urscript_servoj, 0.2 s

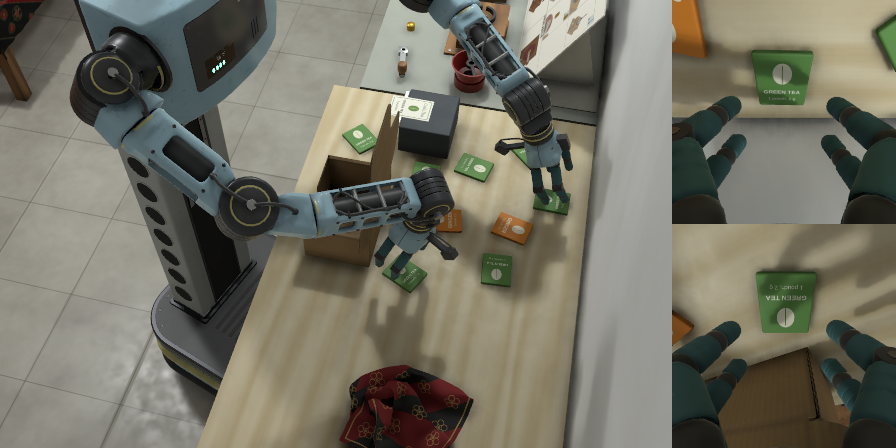R joints 58 4 -76 57 68 -88 147, 467 -6 62, -22 2 -97, -12 -99 0, 68, tips 19 -42 131, 19 42 131, -19 42 131, -19 -42 131. L joints 60 35 -77 60 51 -56 -39, 642 303 64, 39 12 -91, -30 95 0, 67, tips 19 42 131, 19 -42 131, -19 -42 131, -19 42 131. Torso joints 770. Base. Camera 865 -760 1311, -35 48 -80, 84 55 -4
servoj([1.0129, 0.0775, -1.3281, 0.9972, 1.1902, -1.5431, 2.5671]) # right
rq_move(101) # right
set_thumb([0.019, -0.042, 0.131]) # right
set_index([0.019, 0.042, 0.131]) # right
set_middle([-0.019, 0.042, 0.131]) # right
set_ring([-0.019, -0.042, 0.131]) # right
servoj([1.0419, 0.6187, -1.3509, 1.0551, 0.8967, -0.9816, -0.6771]) # left
rq_move(101) # left
set_thumb([0.019, 0.042, 0.131]) # left
set_index([0.019, -0.042, 0.131]) # left
set_middle([-0.019, -0.042, 0.131]) # left
set_ring([-0.019, 0.042, 0.131]) # left
set_torso([0.770])
set_base([0.000, 0.000, 0.0000])

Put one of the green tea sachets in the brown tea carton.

servoj([1.0105, 0.0857, -1.3282, 1.0122, 1.1895, -1.5449, 2.5732]) # right
rq_move(99) # right
set_thumb([0.019, -0.043, 0.131]) # right
set_middle([-0.019, 0.042, 0.130]) # right
servoj([1.0414, 0.6241, -1.3511, 1.0669, 0.8942, -0.9855, -0.6709]) # left
rq_move(100) # left
set_index([0.019, -0.041, 0.131]) # left
set_middle([-0.019, -0.041, 0.131]) # left
set_ring([-0.019, 0.041, 0.131]) # left
set_base([0.000, 0.000, -0.0001])
